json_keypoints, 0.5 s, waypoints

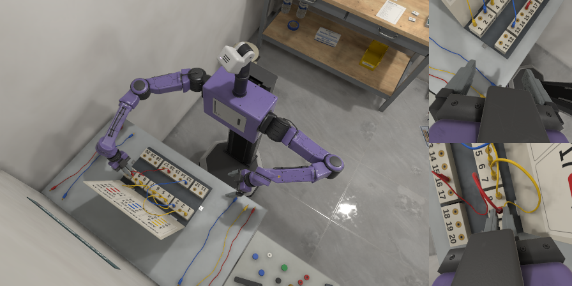R 622 -268 967, 2 53 -85, 100 -3 1, 12. L 402 204 1082, 31 -55 -78, -88 -48 -1, 94. Base. Camera 829 405 2477, -36 -25 -90, -59 81 1
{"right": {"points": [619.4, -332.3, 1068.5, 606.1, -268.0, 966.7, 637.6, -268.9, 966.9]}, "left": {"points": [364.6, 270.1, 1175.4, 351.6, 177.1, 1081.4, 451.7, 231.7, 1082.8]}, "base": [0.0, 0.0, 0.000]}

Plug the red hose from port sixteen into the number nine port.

{"right": {"points": [617.9, -326.8, 1042.1, 609.9, -262.1, 940.9, 629.9, -262.8, 940.8]}, "left": {"points": [363.4, 269.8, 1174.5, 350.4, 176.9, 1080.5, 450.5, 231.4, 1081.9]}}
